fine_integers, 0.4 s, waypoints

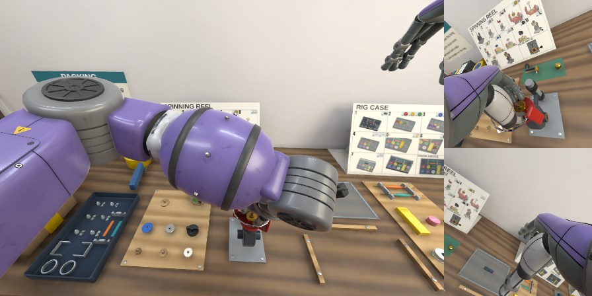R 531 -325 458, 0 0 -100, 100 0 0, 96, tips 15 -12 123, 21 106 124, 4 106 125, -13 107 122. L 423 -52 161, 0 -1 -100, -90 -45 1, 23, tips 15 -28 124, 24 -65 125, 6 -67 125, -10 -42 56. Base. Head 3 34. Camera 180 5 516, 82 4 -57, 5 -100 0
53057,-32481,45831,22203,22197,18,9600,1496,-1204,12306,2111,10564,12424,396,10633,12532,-1254,10668,12163,42304,-5237,16135,26647,-16497,34,2292,1487,-2804,12398,2444,-6528,12501,638,-6664,12500,-987,-4190,5581,0,0,0,504,6003

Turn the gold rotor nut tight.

53003,-32496,45817,22207,22212,8,9600,1492,-1200,12307,2112,10562,12425,393,10631,12533,-1256,10666,12164,42304,-5237,16135,29162,-11711,28,1436,1575,-3620,12227,2301,-6182,12401,642,-6269,12401,-979,-4097,6321,-28,37,-1,507,6015
